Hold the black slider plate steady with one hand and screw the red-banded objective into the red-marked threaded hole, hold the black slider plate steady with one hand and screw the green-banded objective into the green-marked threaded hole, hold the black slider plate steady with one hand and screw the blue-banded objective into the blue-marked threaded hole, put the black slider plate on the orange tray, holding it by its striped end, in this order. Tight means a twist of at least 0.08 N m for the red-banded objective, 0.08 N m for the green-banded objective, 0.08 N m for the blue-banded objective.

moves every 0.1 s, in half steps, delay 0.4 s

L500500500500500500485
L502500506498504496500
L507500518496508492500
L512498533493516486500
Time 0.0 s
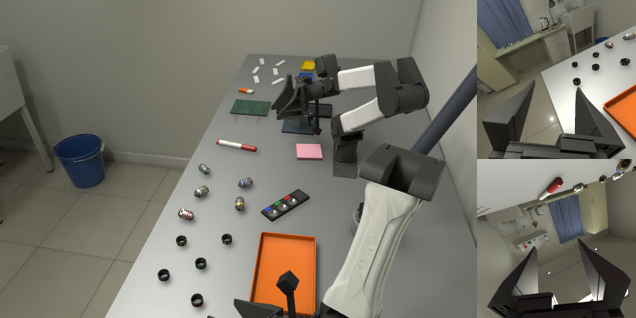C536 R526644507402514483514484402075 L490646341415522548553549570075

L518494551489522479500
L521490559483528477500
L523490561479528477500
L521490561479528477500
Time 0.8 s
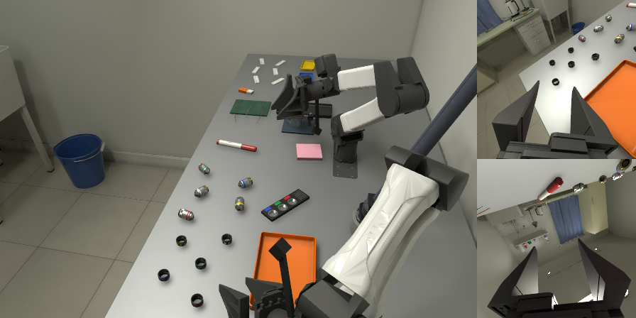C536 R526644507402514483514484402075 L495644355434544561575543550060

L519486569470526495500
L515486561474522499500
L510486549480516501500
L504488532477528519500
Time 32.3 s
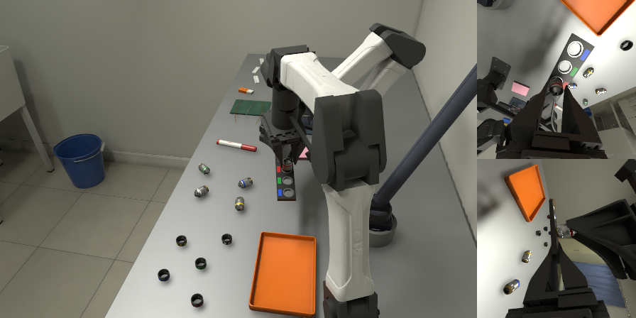C536 R527637434456520412493402482007 L526634425505597523405512470031

L502492504497382472500
L500496502495382472500
L500498502495384472500
L502500504495392474500
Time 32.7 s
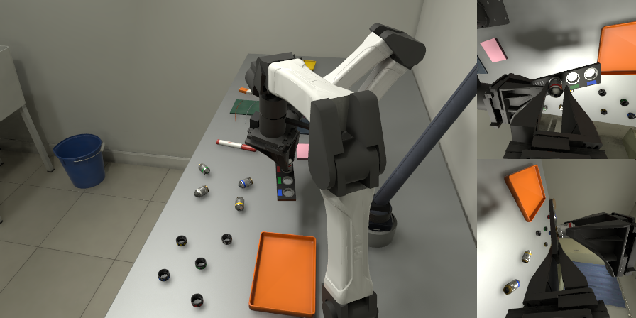C536 R527637434456520412493402482007 L527635426505597523460523411031

L500498502499428484500
L500498502500472494482
L500498500504534508500
L498500500505584520500
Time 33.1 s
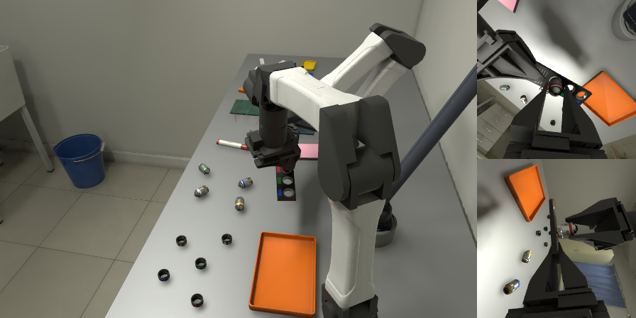C536 R527637434456520412493402482007 L527634426505597523541519411031

R500490498 L502500500505612526500
L502502500505618528500
L498502498505618528500
L498502498505616528500
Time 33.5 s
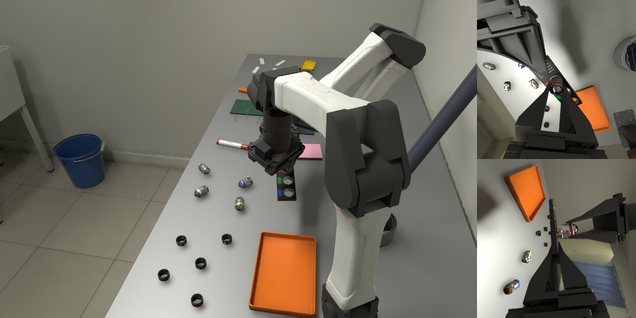C536 R527637434456520412493402482007 L527634426505597524561516422023

L498502498505618528500
L498502500503618528500
L498502500503618528500
L496502500505618528500
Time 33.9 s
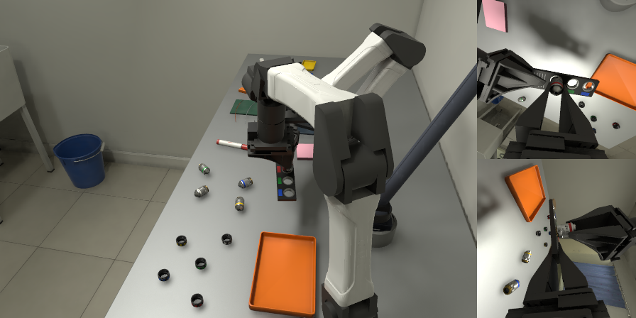C536 R527637434456520412493402482007 L527634426505597523485524404023

L498502500505618528500
L498502500505618528500
L498500500505616528500
L498500500505616528500
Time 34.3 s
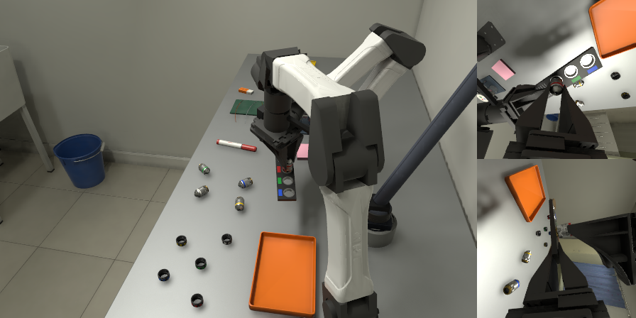C536 R527637434456520412493402482007 L527634426505597523417516447023

L498500502505618528500
L500500502505618528500
L500500502505618528500
R500490498 L498500502505618528500
